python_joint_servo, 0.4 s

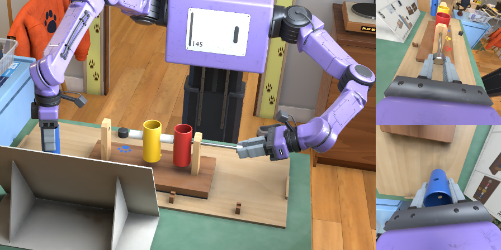R joints 126 17 -4 63 13 -72 81, 612 -404 108, 0 0 -100, 96 27 0, 48. L joints 64 47 113 77 115 80 -104, 573 125 134, -4 -92 -39, -100 5 0, 27. Torso joints 768. Base. Camera 1998 94 1066, -85 -7 -52, -13 99 7
right.servo_j([2.194, 0.289, -0.077, 1.099, 0.227, -1.258, 1.422])
right.gripper.move(0.048)
left.servo_j([1.122, 0.829, 1.964, 1.351, 2.016, 1.395, -1.812])
left.gripper.move(0.027)
torso.move(0.768)
base.move(0.000, 0.000, 0.000)

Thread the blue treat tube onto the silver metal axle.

right.servo_j([2.221, 0.283, -0.080, 1.109, 0.232, -1.278, 1.433])
right.gripper.move(0.039)
left.servo_j([1.113, 0.829, 1.968, 1.347, 2.025, 1.394, -1.823])
left.gripper.move(0.019)
